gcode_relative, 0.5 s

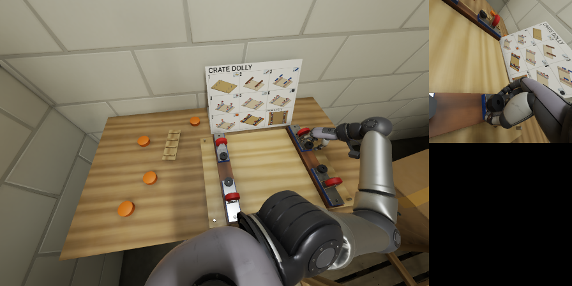R 257 -529 68, 0 0 -100, 86 50 0, 26, tips 13 13 104, 13 66 105, 5 37 63, -8 34 55. Base. Head -23 57. Camera 114 -30 592, 50 -21 -84, -39 -92 0

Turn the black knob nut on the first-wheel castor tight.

G91 G1 X-9.6 Y-28.5 Z0.5 A-0.3 B0.2 C0.0 S26.3
